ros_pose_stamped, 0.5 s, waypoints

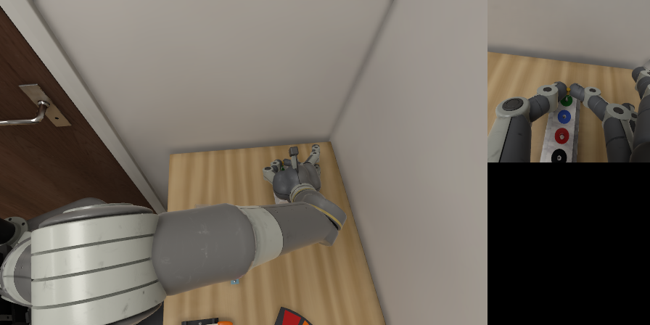R 630 56 69, 25 76 -60, 96 -29 3, 1, tips 0 -14 175, 30 96 176, 0 10 178, -30 95 176. Camera 354 -250 763, 22 45 -87, 90 -44 0
pose: {position: {x: 0.6300, y: 0.0555, z: 0.0693}, orientation: {x: -0.714, y: -0.541, z: -0.366, w: 0.253}}
gripper: {position: 0.0012}
thumb: {thumb_x: 0.0000, thumb_y: -0.0143, thumb_z: 0.1751}
index: {index_x: 0.0303, index_y: 0.0958, index_z: 0.1761}
middle: {middle_x: 0.0000, middle_y: 0.0102, middle_z: 0.1775}
ring: {ring_x: -0.0303, ring_y: 0.0950, ring_z: 0.1760}

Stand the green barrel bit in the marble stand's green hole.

pose: {position: {x: 0.6302, y: 0.0555, z: 0.0526}, orientation: {x: -0.714, y: -0.541, z: -0.366, w: 0.253}}
gripper: {position: 0.0000}
thumb: {thumb_x: 0.0000, thumb_y: -0.0076, thumb_z: 0.1724}
index: {index_x: 0.0303, index_y: 0.0965, index_z: 0.1754}
middle: {middle_x: 0.0000, middle_y: 0.0002, middle_z: 0.1731}
ring: {ring_x: -0.0303, ring_y: 0.0945, ring_z: 0.1761}
